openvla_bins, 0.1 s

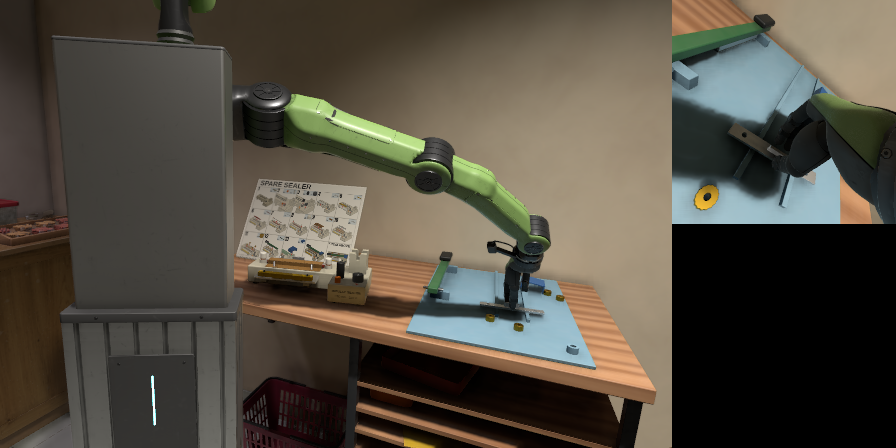R 442 194 1042, -1 98 19, 30 -18 94, 16, tips 15 32 124, 24 62 126, 6 62 126, -10 40 66. Base. Camera 1235, 4 -98 -20

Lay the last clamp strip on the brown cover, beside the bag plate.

128 128 128 128 128 128 42 128 128 128 128 128 128 128 128 128 128 128 128 128 128 128
